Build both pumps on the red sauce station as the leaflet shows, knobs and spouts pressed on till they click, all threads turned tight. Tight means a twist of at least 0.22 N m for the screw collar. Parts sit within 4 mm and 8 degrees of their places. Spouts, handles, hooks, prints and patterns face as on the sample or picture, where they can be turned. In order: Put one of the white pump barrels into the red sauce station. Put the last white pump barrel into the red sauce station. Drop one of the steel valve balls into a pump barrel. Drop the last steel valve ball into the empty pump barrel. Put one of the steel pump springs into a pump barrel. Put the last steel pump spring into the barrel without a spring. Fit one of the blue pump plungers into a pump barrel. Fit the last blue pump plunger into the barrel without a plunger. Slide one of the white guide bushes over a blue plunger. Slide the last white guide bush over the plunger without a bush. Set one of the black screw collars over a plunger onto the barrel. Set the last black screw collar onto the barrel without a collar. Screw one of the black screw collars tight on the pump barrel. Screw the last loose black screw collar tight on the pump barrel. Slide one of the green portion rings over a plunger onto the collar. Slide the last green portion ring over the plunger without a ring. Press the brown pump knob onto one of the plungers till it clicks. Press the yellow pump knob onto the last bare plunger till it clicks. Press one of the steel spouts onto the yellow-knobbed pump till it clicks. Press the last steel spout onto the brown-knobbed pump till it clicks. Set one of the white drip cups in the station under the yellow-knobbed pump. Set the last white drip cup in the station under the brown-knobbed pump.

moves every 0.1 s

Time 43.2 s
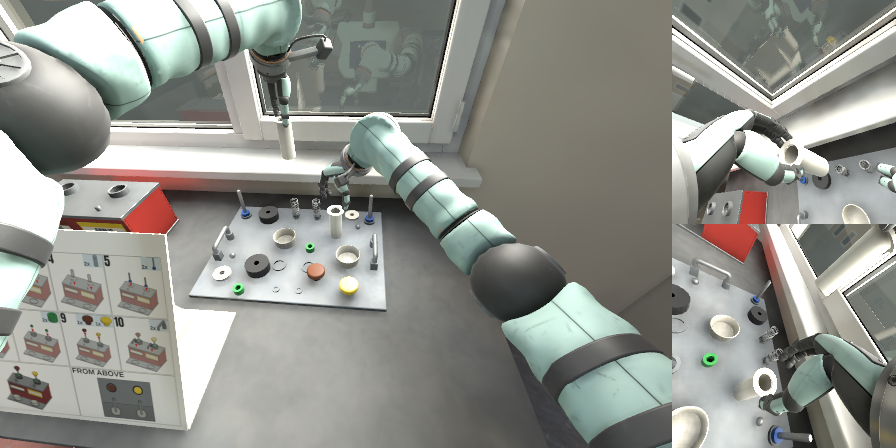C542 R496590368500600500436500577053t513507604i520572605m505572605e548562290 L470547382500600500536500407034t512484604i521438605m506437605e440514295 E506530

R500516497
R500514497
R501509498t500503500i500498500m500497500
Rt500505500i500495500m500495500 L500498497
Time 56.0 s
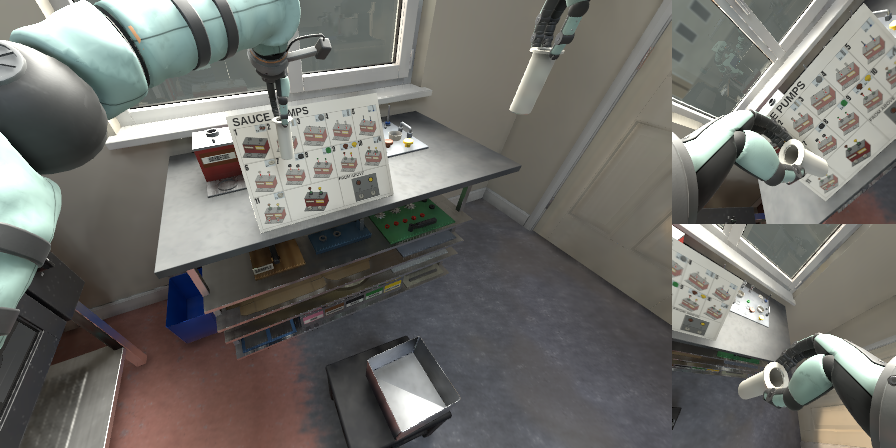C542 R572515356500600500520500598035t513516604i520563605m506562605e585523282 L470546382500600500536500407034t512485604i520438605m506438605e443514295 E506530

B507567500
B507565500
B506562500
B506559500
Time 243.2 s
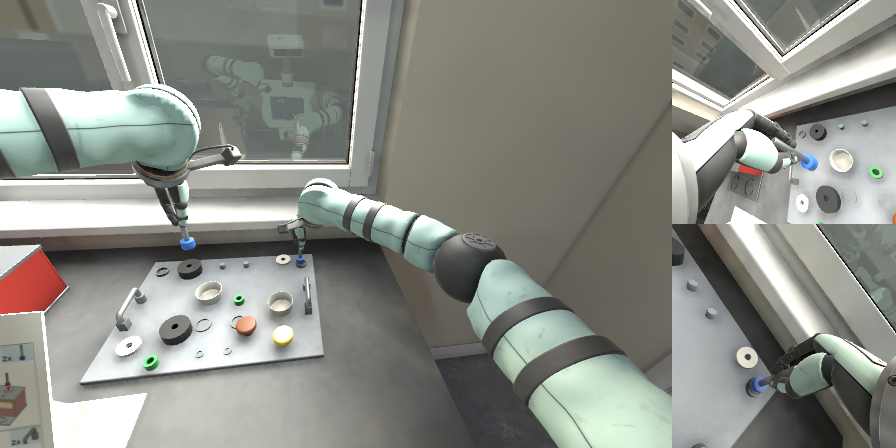C533 R481604382499600500461500592002t513533604i520547605m506547605e547556310 L435563342501600500573500432001t513467604i520451606m505455605e409517263 E484521

R501459497
R501450497 Lt501497499i499504498
R503446497m499494498e496473498 Lt501494498i499505498m500501500
R505447497t500509497i499496499 Li499504499
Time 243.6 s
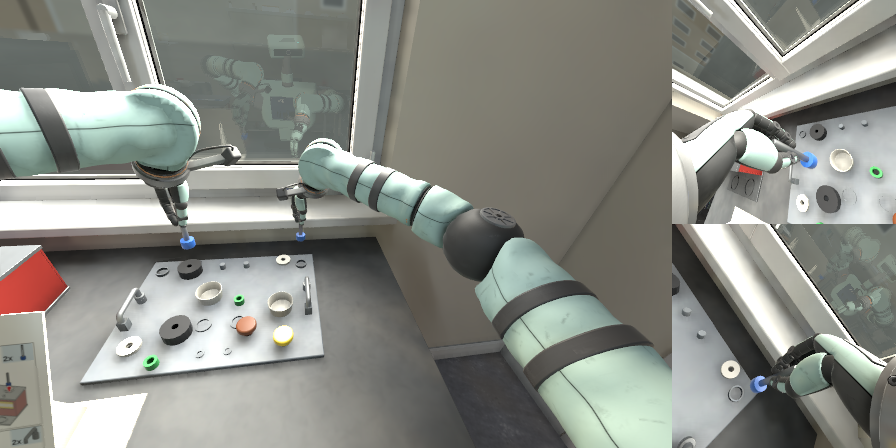C533 R482582381499600500461500592002t513533604i520547605m505547605e547546310 L435563342501600501573500432001t513467604i520451605m505455604e409517263 E484521

R507446496 Lt501493498i499506498
R510447496 Lt501491497i499507498m500502499
R513448495500501500500 Lt501492497
R516449494500502500500 Lt501494498i499505498m500501499
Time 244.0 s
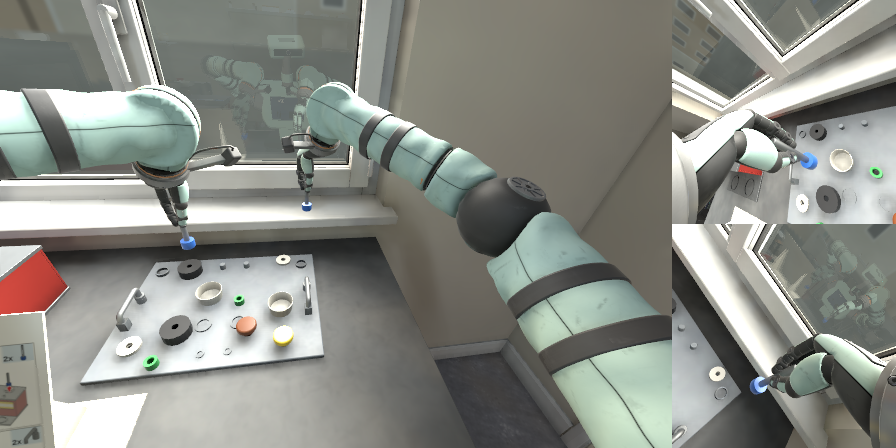C533 R486562380499600500462500592002t513533604i520547605m505546605e548535309 L435563342501600500573500432000t513466604i520451605m505456604e409517263 E484521

R520451493500503500500 Lt501496499
R523453492500504500500 Lt501497499i499504499m500499500
R527455491500504500500 Lt501496499i499505498
R528460490500503499500 Lt501494498m500501500
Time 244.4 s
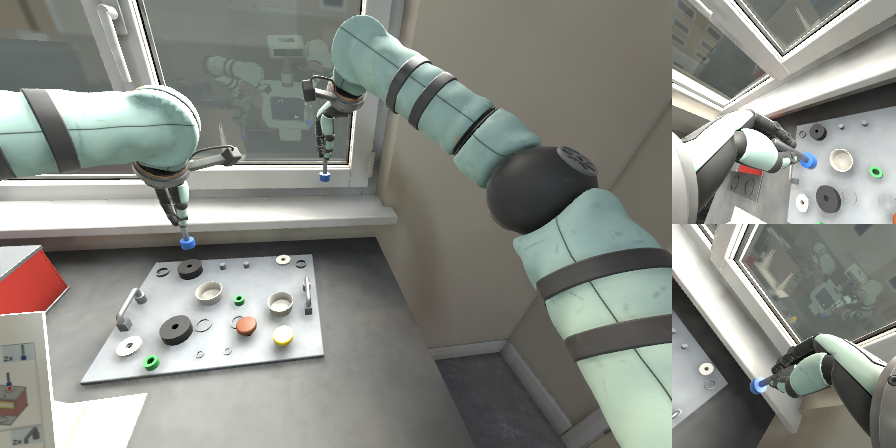C533 R497539377499600500467500594002t513533604i520547605m505546605e552526306 L435563342501600501573500432001t513467604i521451605m505455604e409517263 E484521

R524468491500503499500e508482493 Li498506498
R517477494500502500500
R509487496
Li499505499
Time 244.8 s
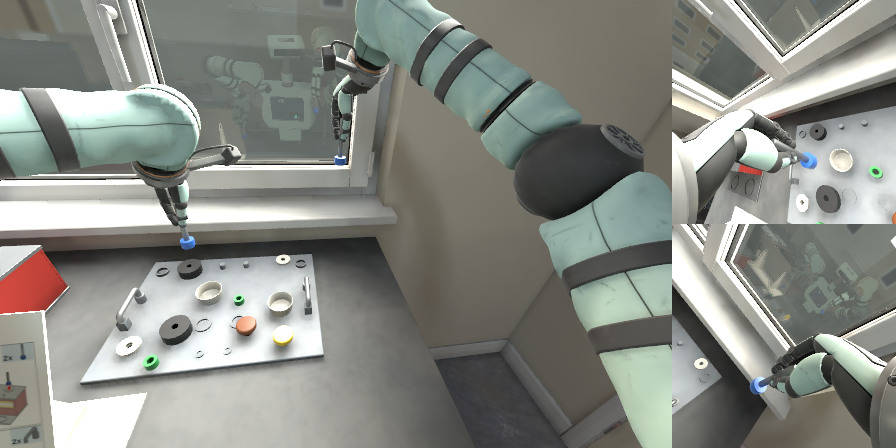C533 R503531375499600500469500595002t513533604i520547605m505546605e556520304 L435563342501600501573500432000t513466604i520451605m505456604e409517263 E484521

Lt501495499
Lt501496499i499504498m500499500
Lt501497499i499503498
Lt501498499i499503499
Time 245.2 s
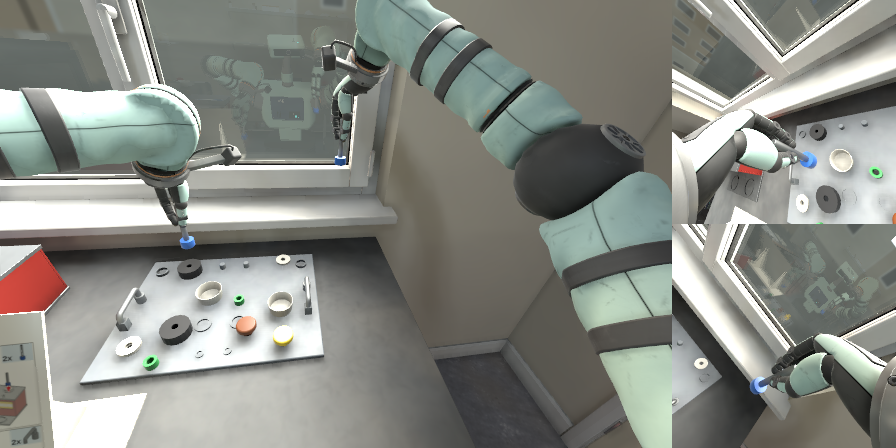C533 R503532375499600500469500595002t513533604i520547605m505546605e556520304 L435563342501600501573500432001t513467604i520451605m505455604e409517263 E484521

R500498498 L500498498i500503500
L499498498t501496499i499505499m500501500
Lt501492497i499507497m500502499
Lt501493498
